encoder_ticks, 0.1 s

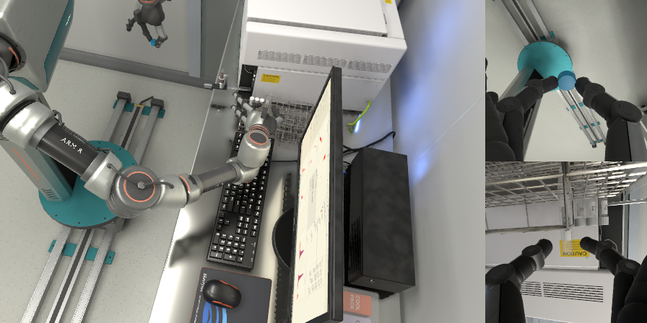R joints 60 27 -84 60 -31 39 -5, 699 -17 892, 21 90 -38, -97 22 0, 31, tips 0 -25 145, 23 101 131, 0 24 147, -23 103 129. L joints 73 44 -76 134 -97 100 48, 328 172 952, -1 0 -100, 77 -63 -1, 18, tips 0 19 145, 23 -88 140, 0 -16 146, -23 -88 140. Torso joints 692. Base. Camera 542 -752 1811, 8 50 -86, 99 2 11
2732,2357,1093,2734,1696,2492,1995,31,0,-25,145,23,101,131,0,24,147,-23,103,129,2877,2551,1184,3569,943,3186,2596,18,0,19,145,23,-88,140,0,-16,146,-23,-88,140,692,0,0,2048

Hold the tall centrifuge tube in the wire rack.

2733,2356,1092,2736,1695,2489,1997,32,0,-26,145,23,104,128,0,24,147,-23,103,129,2877,2551,1184,3569,943,3186,2595,2,0,14,144,23,-88,140,0,-10,144,-23,-88,140,692,0,0,2048
